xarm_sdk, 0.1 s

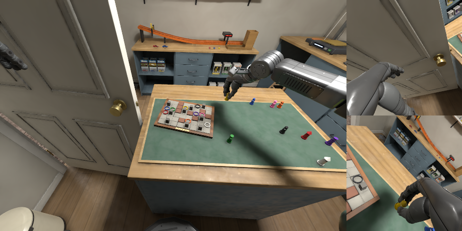R 602 -355 960, 0 0 -100, 100 5 0, 6, tips 15 35 124, 24 57 125, 6 56 125, -10 42 57, -22 41 51. L 427 323 1190, 0 0 -100, -100 0 0, 96, tips 15 12 123, 21 -106 124, 4 -106 125, -13 -107 122, -28 -104 102. Base. Camera 122 -12 1330, 70 -10 -70, -13 -99 1
right.set_servo_cartesian([601.7, -355.4, 960.1, 179.9, 0.0, 92.9])
right.set_gripper_position(54)
right.move_thumb(15.2, 35.5, 124.3)
right.move_index(23.6, 57.1, 125.5)
right.move_middle(6.4, 56.0, 124.8)
right.move_ring(-9.7, 41.7, 56.6)
right.move_little(-21.9, 41.2, 51.4)
left.set_servo_cartesian([427.1, 323.0, 1190.5, -179.9, -0.1, -90.0])
left.set_gripper_position(850)
left.move_thumb(15.1, 12.0, 123.1)
left.move_index(21.1, -105.6, 124.2)
left.move_middle(4.0, -106.2, 125.3)
left.move_ring(-12.6, -106.9, 121.5)
left.move_little(-28.2, -104.4, 102.2)
base.move(0.0, 0.0, 0.0)

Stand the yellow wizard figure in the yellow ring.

right.set_servo_cartesian([605.0, -299.0, 959.8, 179.9, -0.2, 98.9])
right.set_gripper_position(0)
right.move_thumb(16.2, 43.2, 121.6)
right.move_index(22.4, 51.8, 123.6)
right.move_middle(6.1, 52.8, 123.6)
right.move_ring(-9.8, 41.9, 56.5)
right.move_little(-21.6, 41.2, 51.3)
left.set_servo_cartesian([427.1, 322.7, 1190.2, -179.9, -0.1, -90.0])
